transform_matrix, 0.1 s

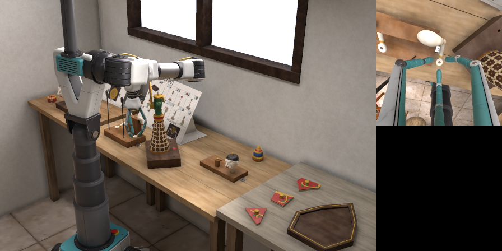R 365 11 82, -1 0 -100, -50 -87 0, 36, tips 0 -24 200, 21 12 200, -21 12 200. Base. Camera -1298 -1364 1104, 77 48 -42, 53 -85 0
matrix: 0.866 -0.500 -0.006 0.365 -0.500 -0.866 -0.002 0.011 -0.004 0.005 -1.000 0.082; gripper: 0.036; thumb: 0.000 -0.024 0.200; index: 0.021 0.012 0.200; middle: -0.021 0.012 0.200
base: 0.000 0.000 0.000

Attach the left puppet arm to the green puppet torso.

matrix: 0.866 -0.499 -0.004 0.365 -0.499 -0.866 0.000 0.011 -0.003 0.002 -1.000 0.069; middle: -0.022 0.012 0.200
